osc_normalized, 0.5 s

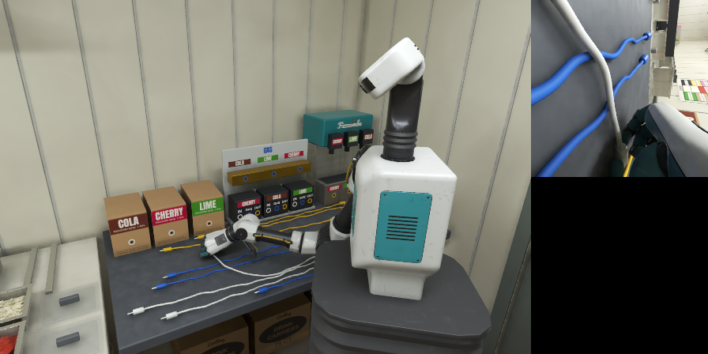R 582 -360 2, 55 -48 -69, 65 76 -1, 9, tips 17 30 106, 18 64 108, 7 43 74, -9 40 66, -21 39 60. Base. Camera 134 723 753, 19 -92 -35, -98 -20 0

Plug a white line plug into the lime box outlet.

[-0.001, -0.001, 0.003, 0.000, 0.000, 0.000, 0.89, 0.000, -0.008, -0.003, 0.006, -0.014, -0.002, 0.000, 0.000, 0.000, 0.000, 0.000, 0.000, 0.000, 0.000, 0.000, 0.000, 0.000, 0.000]
